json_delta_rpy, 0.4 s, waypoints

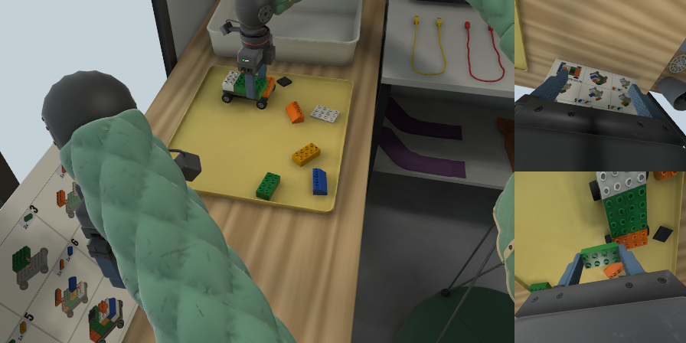R 746 -301 90, 0 0 -100, -19 -98 0, 62. L 774 322 287, 0 0 -100, 0 100 0, 110. Camera 539 631 780, 15 -67 -73, -98 -20 -3

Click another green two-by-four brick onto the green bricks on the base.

{"right": {"position": {"x": 22.7, "y": -61.6, "z": -1.2}, "rotation": {"roll": -0.2, "pitch": -0.1, "yaw": 4.3}, "grip": 0.46}, "left": {"position": {"x": 0.2, "y": -1.0, "z": 0.5}}}
